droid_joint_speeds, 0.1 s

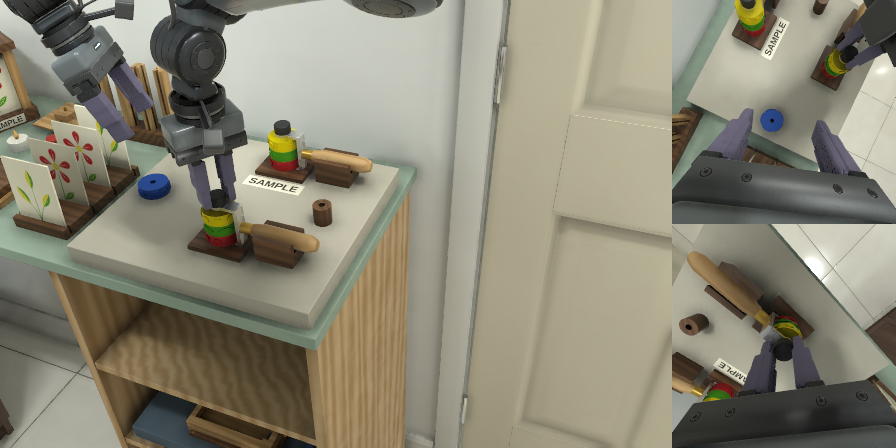R joints 52 24 -91 93 -73 -35 102, 351 -79 977, 0 0 -100, -80 60 0, 24. L joints 61 42 -98 105 -42 -19 -114, 406 85 1036, 12 -40 -91, -96 -29 0, 76. Torso joints 689. Base. Camera -272 -550 1514, 71 34 -62, 39 -92 -5

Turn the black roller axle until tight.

[-0.11, 0.01, 0.15, -0.02, -0.07, -0.09, 2.06, 1.00, 0.00, 0.00, 0.00, 0.00, 0.00, 0.00, 0.00, 0.19, 0.000, 0.000, 0.000, 0.00]
